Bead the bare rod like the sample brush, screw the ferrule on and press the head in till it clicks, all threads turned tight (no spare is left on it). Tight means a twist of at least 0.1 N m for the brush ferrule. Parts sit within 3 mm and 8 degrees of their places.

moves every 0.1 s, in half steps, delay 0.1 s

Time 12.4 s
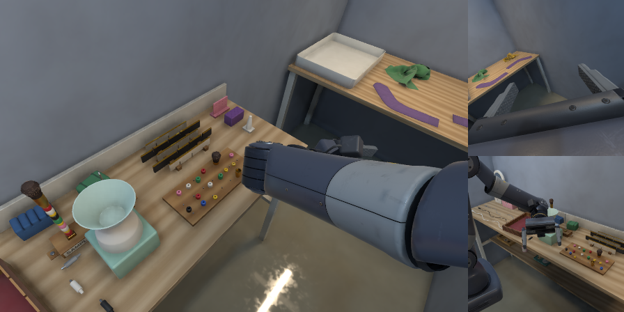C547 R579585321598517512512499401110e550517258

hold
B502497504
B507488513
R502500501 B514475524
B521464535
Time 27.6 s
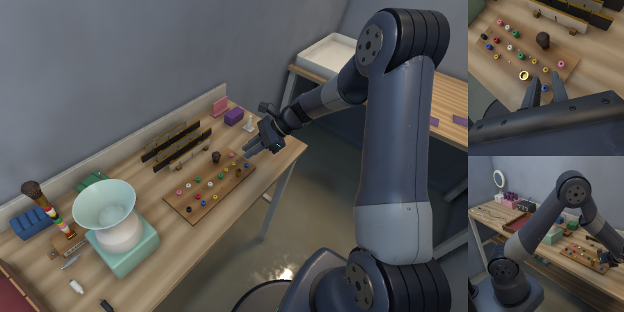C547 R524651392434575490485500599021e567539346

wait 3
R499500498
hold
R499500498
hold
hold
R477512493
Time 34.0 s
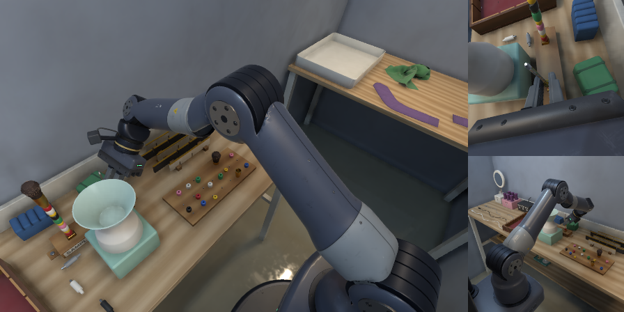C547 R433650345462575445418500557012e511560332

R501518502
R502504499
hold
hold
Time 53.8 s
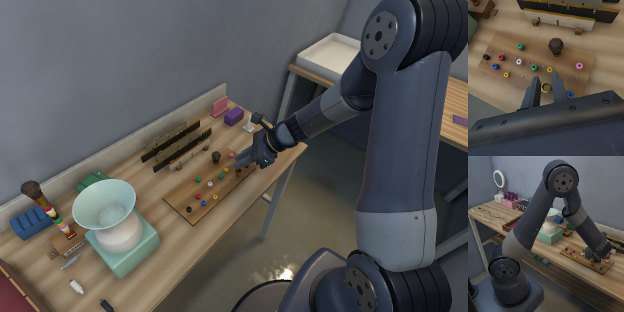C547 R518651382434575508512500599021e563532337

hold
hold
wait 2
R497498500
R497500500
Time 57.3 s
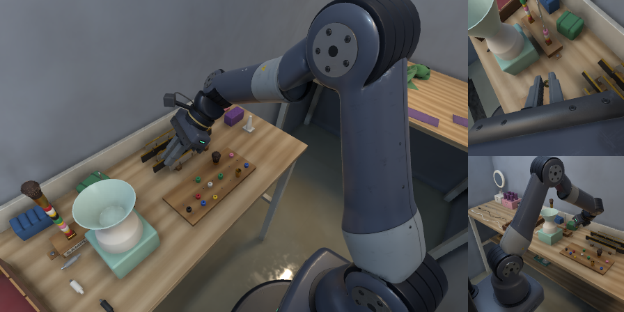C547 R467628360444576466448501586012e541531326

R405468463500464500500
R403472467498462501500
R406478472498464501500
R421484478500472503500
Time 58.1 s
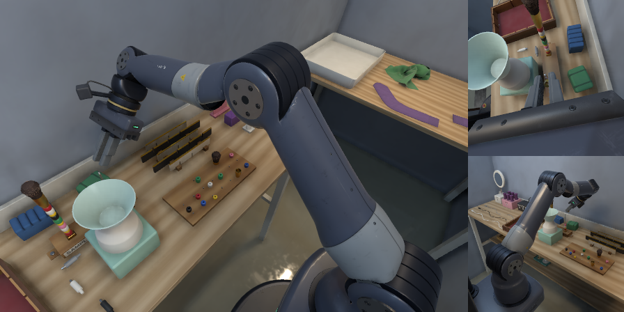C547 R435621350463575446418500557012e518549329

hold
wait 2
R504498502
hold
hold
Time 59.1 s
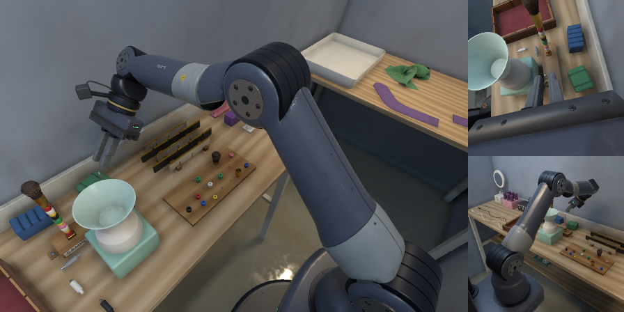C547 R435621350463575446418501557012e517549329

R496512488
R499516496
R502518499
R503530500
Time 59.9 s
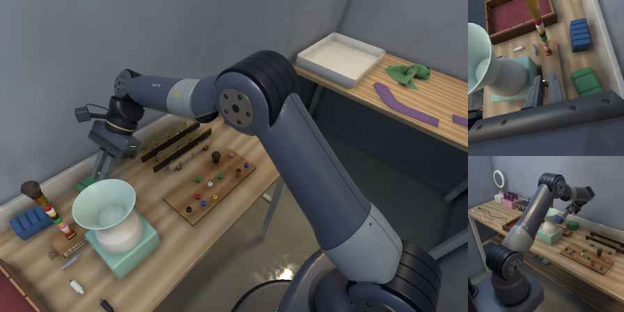C547 R432634345463575446418501557012e514553329

R503542498501500502512
R502518499
hold
hold
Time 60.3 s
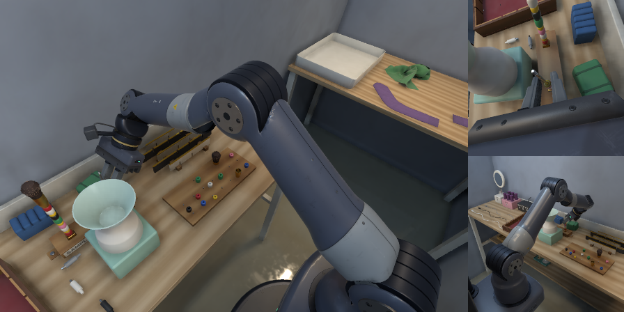C547 R432644345463575446418500557023e512558331

R503498500
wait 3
R515482519
R531468539500504500500
R554466552500520500500
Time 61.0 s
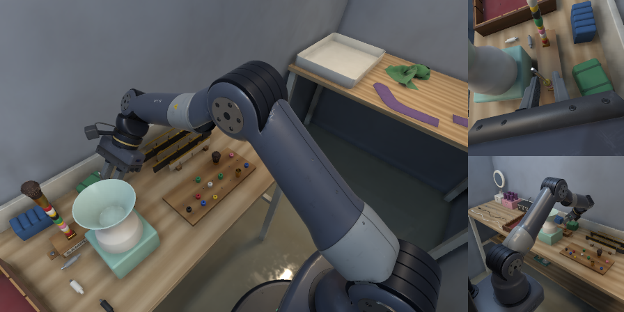C547 R433643347463575446418500557024e513557331

R575474556500536500500
R593490549498546501500
R599510538498550501500
R602522532500552500500
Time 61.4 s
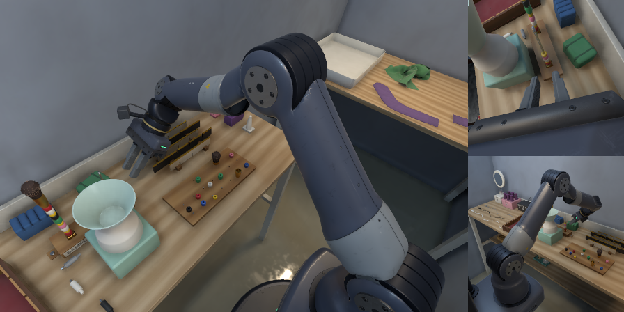C547 R449638358451575456433500575024e525545333

R602526529502552499500
R604528525500552500500
R605530524500552500500
R607532525500550500500
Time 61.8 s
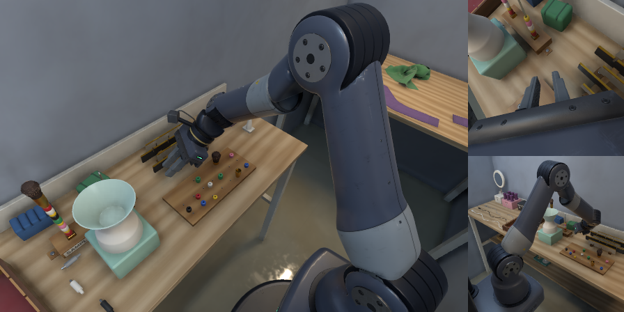C547 R471643365437574479468500595024e539535331

R601530524500548500500
R583522521499540498500
R562516514499530498500
R532508508502516499500
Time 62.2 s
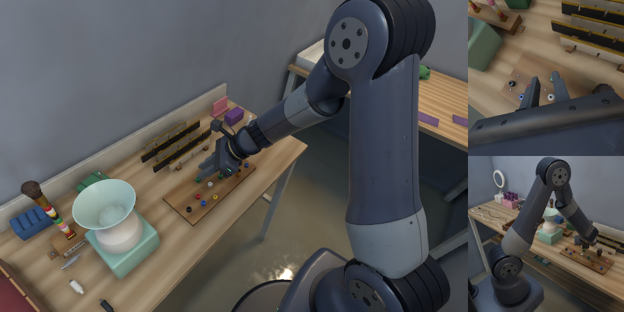C547 R492650370433574502503500600024e549531331

R510502503
R500498500500500500500
hold
R497502500
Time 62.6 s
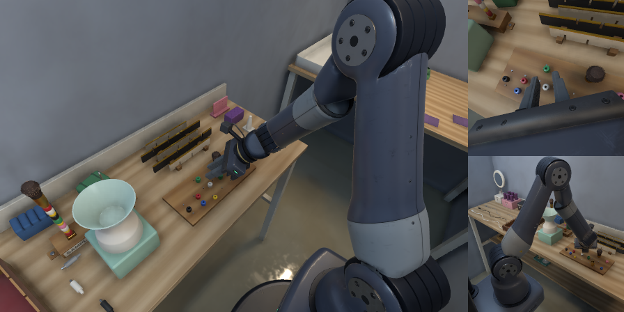C547 R496651371434574507511500599024e551531331

R476512501
R457526504
R455538505
R465542505
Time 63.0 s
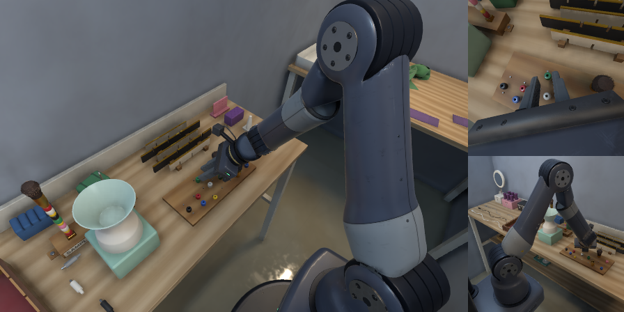C547 R490655371434575507510500599024e547534333

R481534502
R494522499500500500486
R502510499
hold
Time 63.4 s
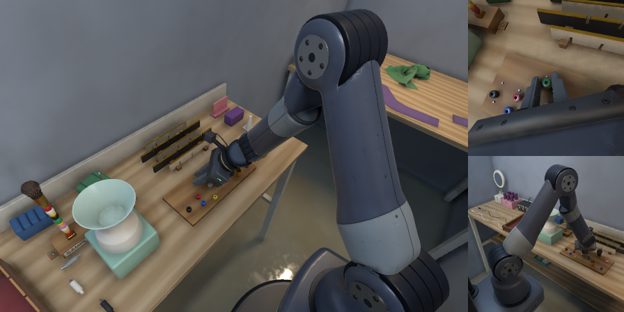C547 R486662372434575507510500599017e542539338

hold
hold
R500500500500500500494
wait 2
R499472498500498500500
R495444497500492500500
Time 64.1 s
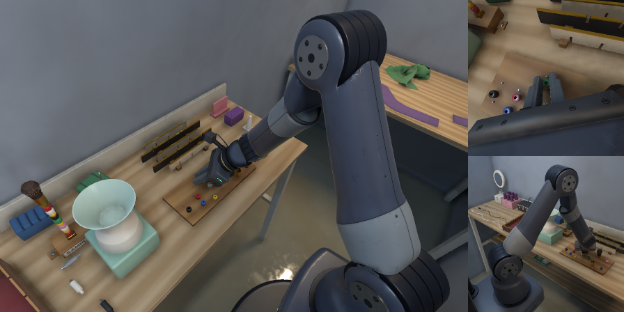C547 R486661372434575506510500600015e541540338

R479428486500480500500
R460426478500468500500
R445430472500462500500
R436436471500462500500
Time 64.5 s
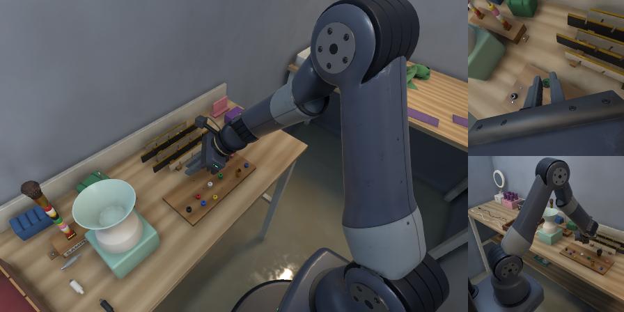C547 R480646369434575495492500600015e544533331

R431442468498462501500
R430446466500462503500
R428450468500460503500
R427452466500460500500
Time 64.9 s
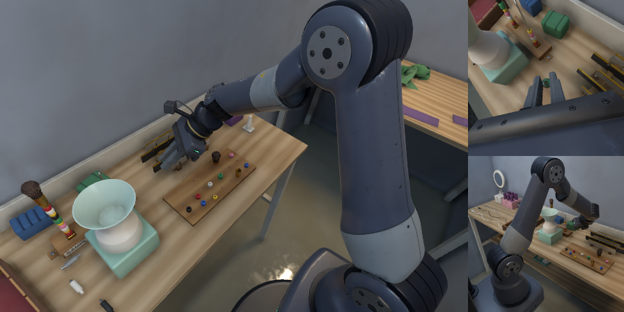C547 R464633362438575476464500593015e540532326

R427456466500462500500
R425458467500462503500
R425464467498462501500
R427468466500464500500
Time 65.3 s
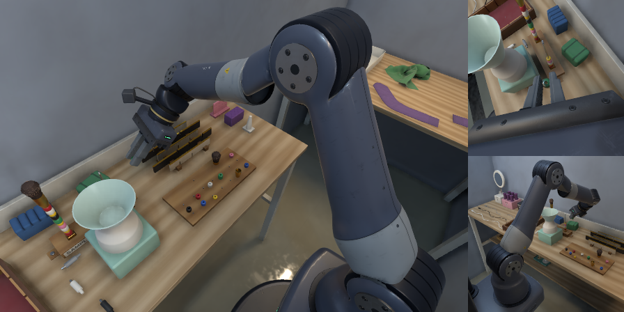C547 R448624355448575459438500578015e531537326

R439476472501470502500
R455484479500478503500
R476492489498488501500
hold
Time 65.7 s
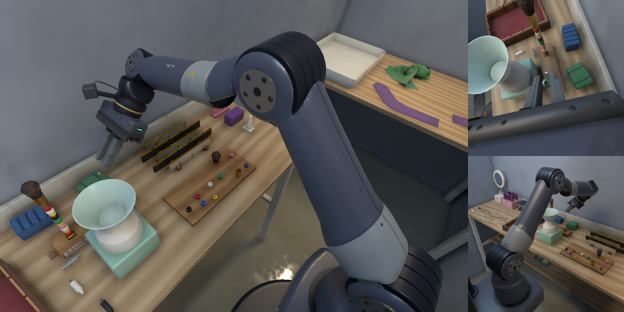C547 R435620350457575449423500564015e521545327

hold
hold
R493500485
R485504471
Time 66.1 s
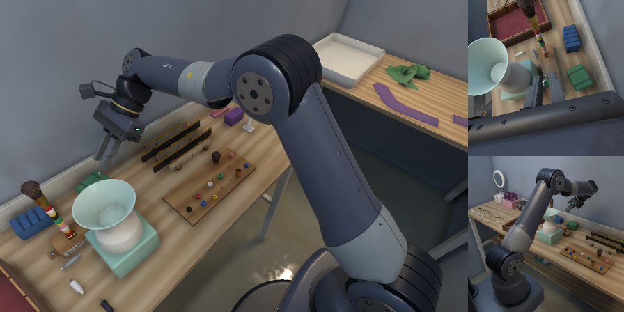C547 R435620350458575448423500564015e520546328

R486508476
R495512491
R500514497
R502516499
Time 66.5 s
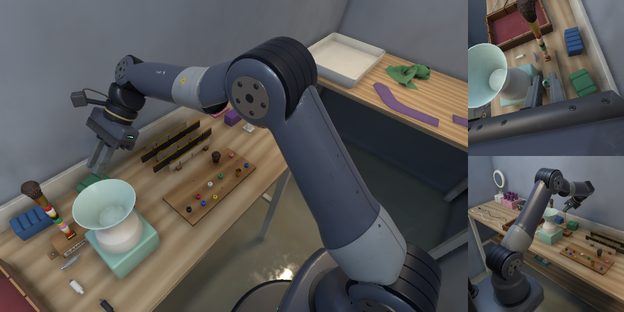C547 R432622346458575449423500564015e518546326

R502524499
R502538499
R502558499
R503568500
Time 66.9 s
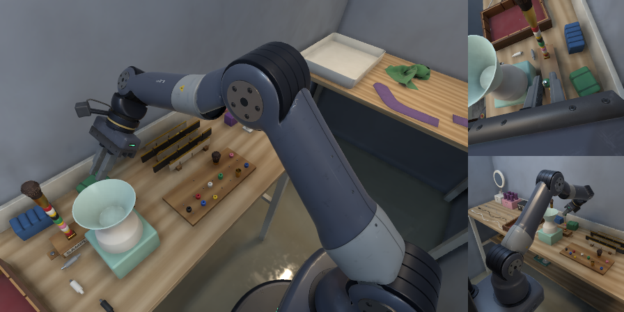C547 R432628345458575448423500564015e517549327

R503556500
R503538500500500500510
R503518498500500500509
R502506499
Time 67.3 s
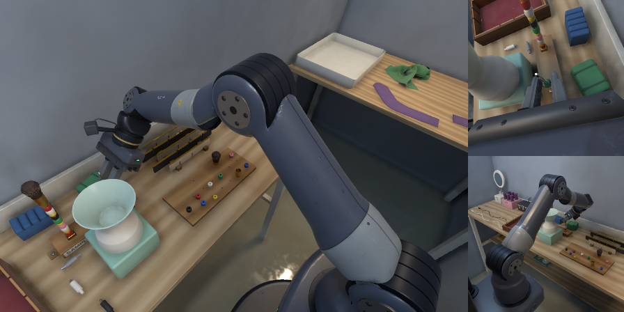C547 R432641345458574448423501563023e514554329

hold
hold
hold
R516482518
R533468535501502502500
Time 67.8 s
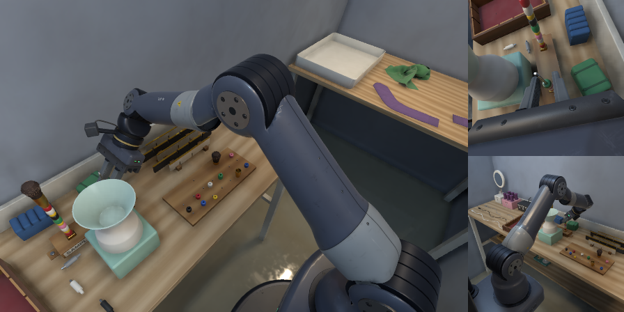C547 R432642346458574448423501563024e514554329

R551466539500514500500
R567474533500524500500
R576490519500532500500
R582510504502536499500
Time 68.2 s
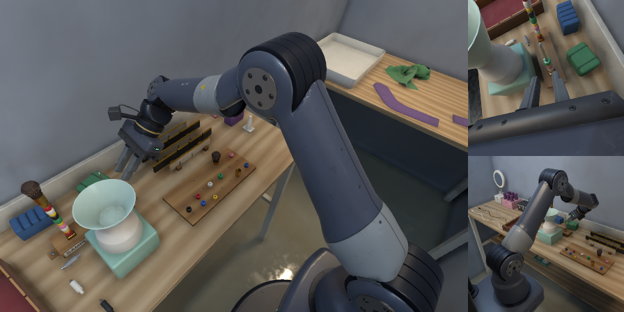C547 R444635353451574454432500573024e522546330

R583520493500536497500
R583524488500536497500
R581528487502536499500
R582530484502536499500
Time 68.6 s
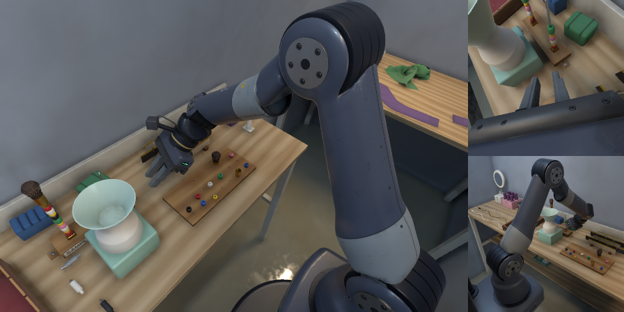C547 R462640352441575470454500589024e534535326

R582530484499536498500
R580530482499536498500
R580530485502536499500
R577528485502534499500
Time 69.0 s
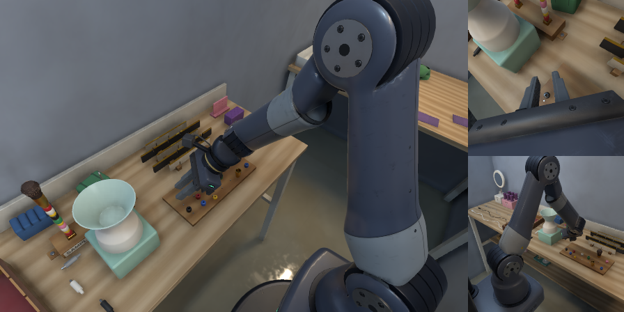C547 R480647348435575487481500598024e542529322

R565522489500528497500
R548516493500520497500
R523506497500510500500
R507502499
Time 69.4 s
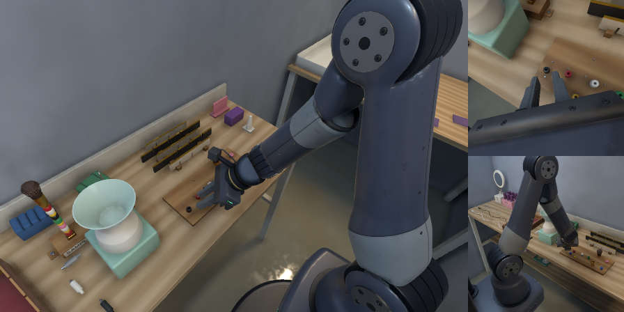C547 R492651346435576500500500600024e546526321

hold
hold
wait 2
R499498498
hold
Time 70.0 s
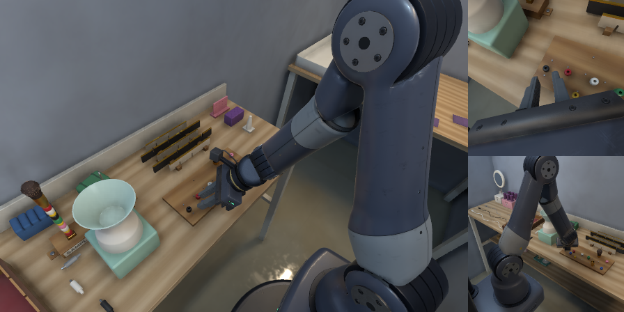C547 R492651346435576500500500600024e547527321

hold
hold
R477512500
R454528500
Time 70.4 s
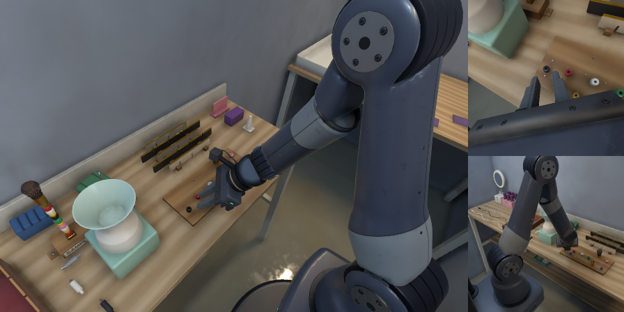C547 R492651346435576500500500600024e547526321

R452540500
R464542500
R482534499
R496522498500500500486
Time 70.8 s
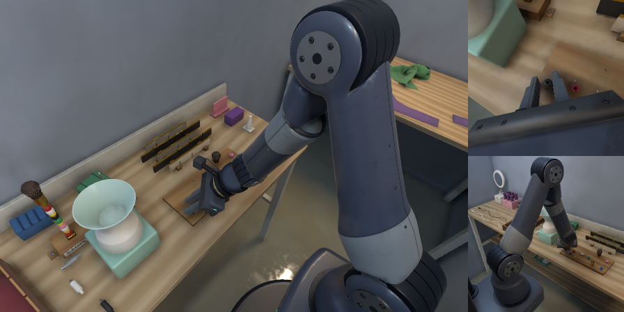C547 R482660346435576500500500600024e537533326

R502510499
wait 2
R502500499
R502500499500500500494
R502500499500500500504
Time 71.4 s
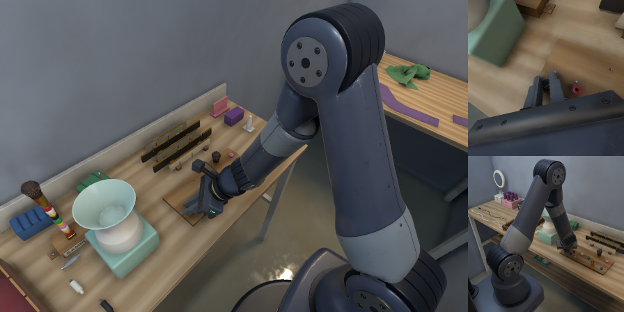C547 R482662346435576500500500600014e535535328

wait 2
R500474500500498500500
R497444500500494500500
R482428499500480500500
R463428499498468501500
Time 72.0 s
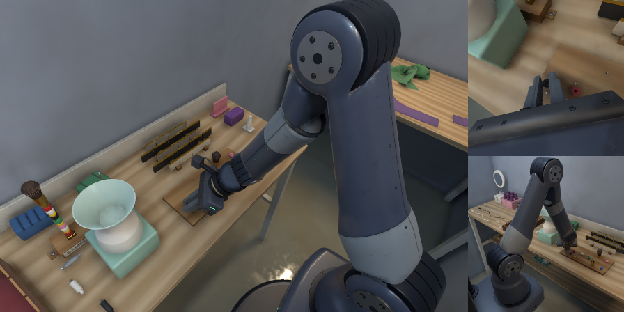C547 R482656346435576499498500600014e538531324

R450432501500462500500
R443438502500462500500
R440442504500462500500
R437446504500462500500
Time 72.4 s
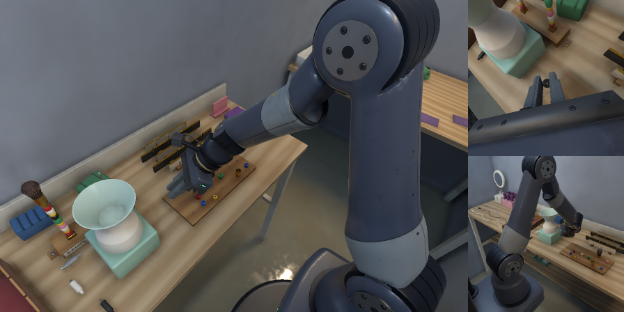C547 R471641346438576482472500596014e541528319

R433450505500462500500
R433454505498462501500
R430456505498462501500
R428458506501462502500
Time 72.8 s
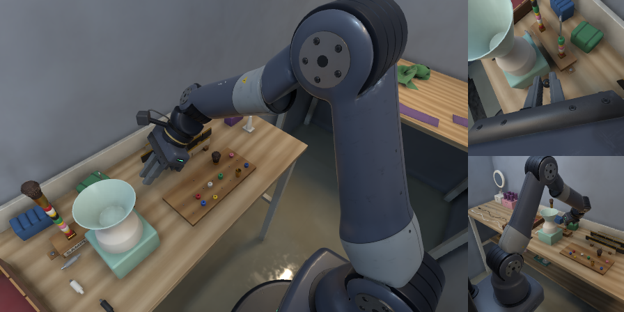C547 R457631348446576465446501584014e535532321

R428462506501462502500
R431466506500464503500
R441474506498470501500
R458484505498480501500
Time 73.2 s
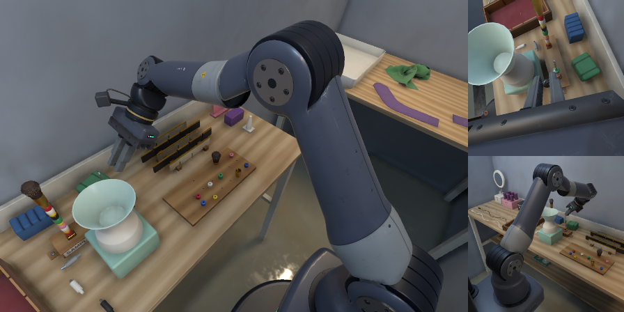C547 R441623349458576451424500565014e523542326

R477490503500490503500
hold
hold
R502498499500500500500
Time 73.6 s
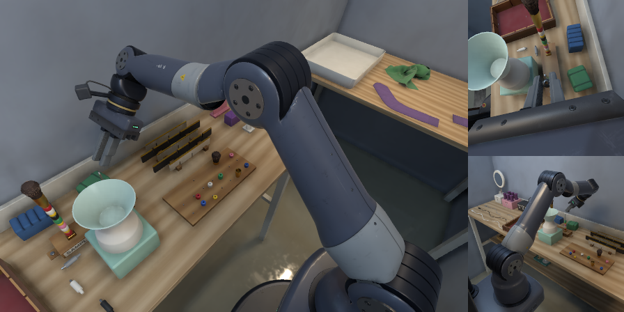C547 R435621350463576446418500557014e518549329

hold
R500500497
R496502485
R489504473
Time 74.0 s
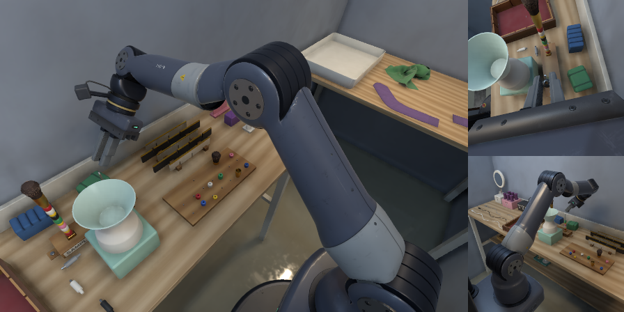C547 R435621350463576446418500557014e518549329

R490506477
R494510487
R501514494
R502514499
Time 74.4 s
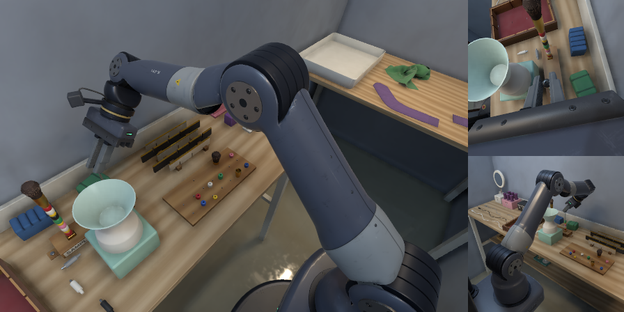C547 R432623346463576446418500557014e516549327

R503518500
R503524500
R502540499
R502552499
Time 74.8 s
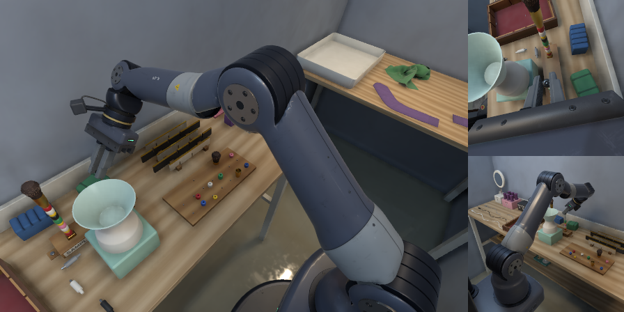C547 R432627345463576446418500557014e516550327

R502548499
R503532500500500500510
R503516500
hold
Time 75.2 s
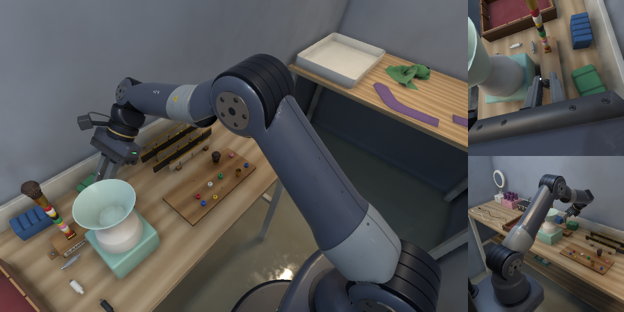C547 R432637345463576446418500557019e513554329

hold
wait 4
R504498499
hold
hold
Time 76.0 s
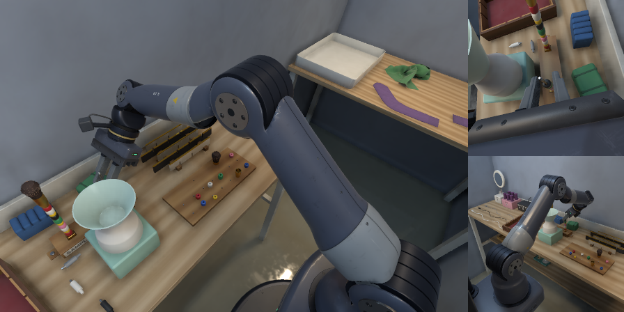C547 R432638345463576446418500557024e513554329

hold
R514484517
R529470533500502500497
R548466541500516500500
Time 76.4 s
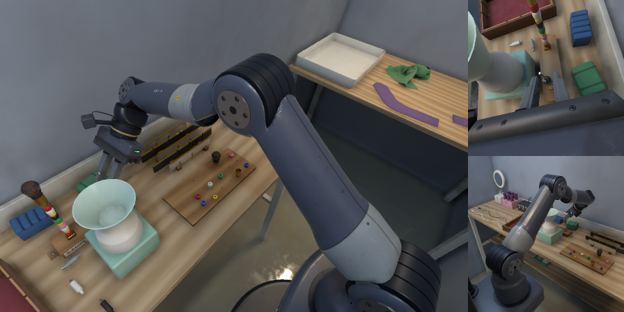C547 R433637347463576446418500557024e514554330

R564474541500532500500
R580490531500542500500
R589510516502548499500
R592520503502550499500
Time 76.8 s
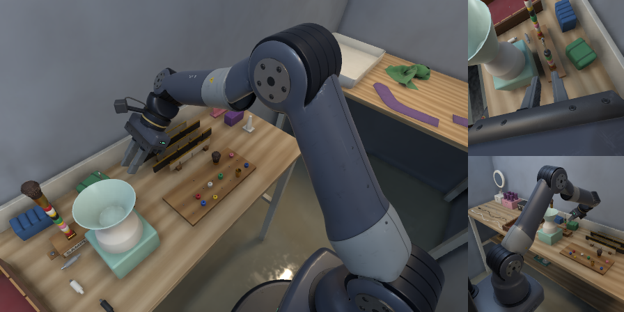C547 R449632355451576457435500576021e526543329

R592524501500552500500
R594528499499552498500
R596530498500552497500
R594532497502552499500
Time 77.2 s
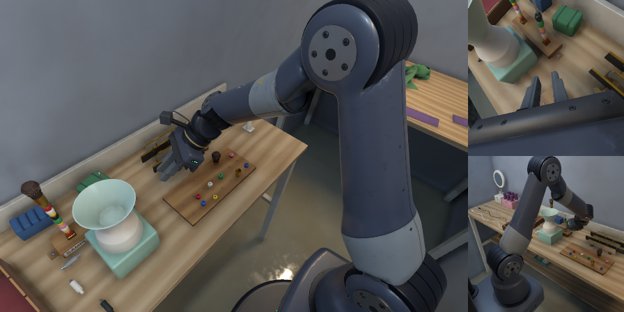C547 R469638355438576480470500595021e539531323

R593532495500550500500
R593532495499550498500
R595532494500550497500
R593532495500550497500
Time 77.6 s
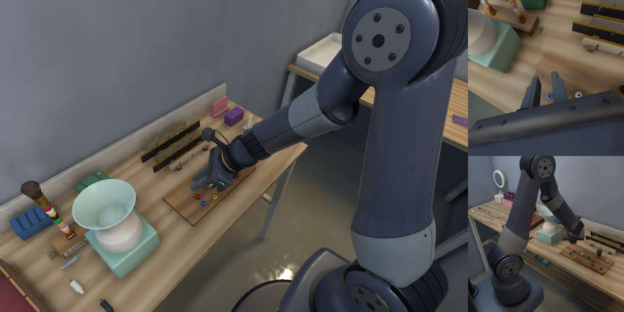C547 R489645354435576505508500600021e548525319

R590530498499548498500
R574522500500540500500
R554514501502528499500
R530508502502516499500
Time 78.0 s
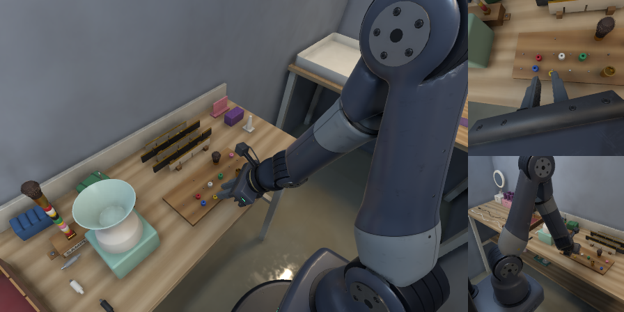C547 R507650353441577526540500592021e553523319

R508502501
hold
hold
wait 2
R497500500
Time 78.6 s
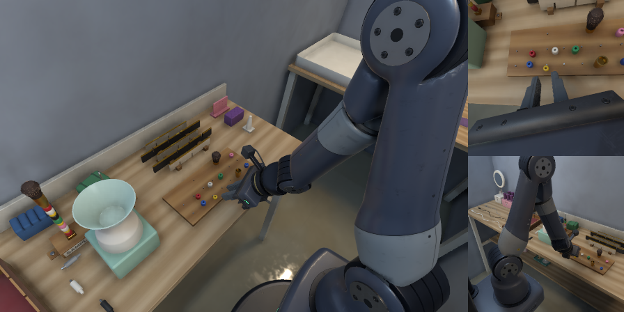C547 R510651354443577528544499590021e553523319

R496500501
R498500501
hold
hold
R479512509498500501500
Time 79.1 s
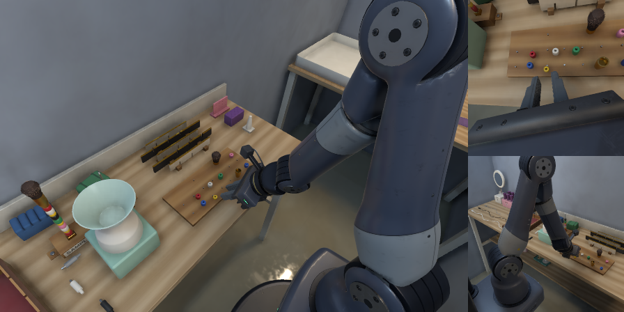C547 R509651354443577528544499590021e553524319

R459528520
R458540521
R468542515
R483534508
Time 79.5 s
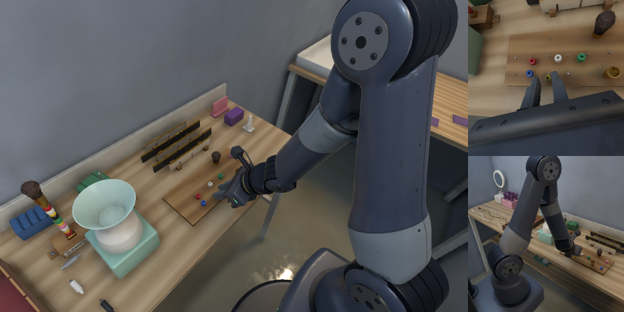C547 R502656357442577528544500590021e546528325

R497522502500500500487
R502510499
R502504499
hold
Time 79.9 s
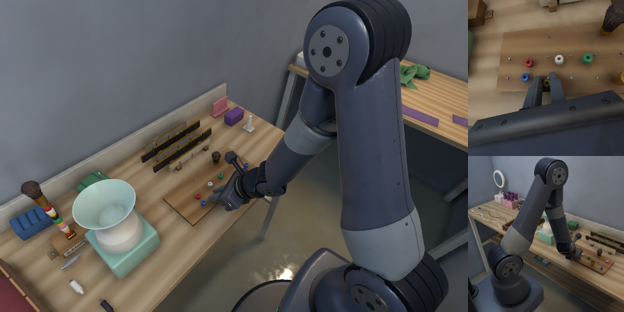C547 R500662358442577528544500590013e542533330

hold
R502500499500500500495
hold
R500500500500500500504
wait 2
R500472500500496500500
R494446499500490500500
